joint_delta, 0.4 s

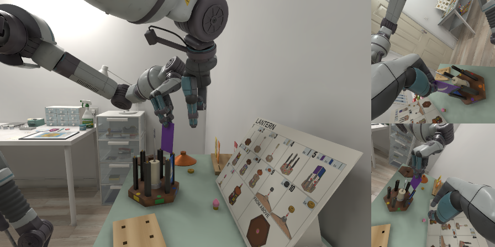R joints 116 52 -108 94 122 -50 -47, 719 -199 285, 1 0 -100, 25 97 0, 3, tips 21 41 153, 24 76 155, 9 55 93. L joints 69 31 -50 98 98 -77 -80, 645 -33 248, 22 -35 -91, 59 79 -16, 0, tips 21 -50 153, 25 -67 155, 9 -55 79. Torso joints 521. Base. Camera 657 -726 371, 7 98 -18, 100 -7 2

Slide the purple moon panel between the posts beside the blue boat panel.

R500500500500499500501501t500500500i500500500m500500500 L496497498494497502494500t501487496i502512496m500500500 B500500500
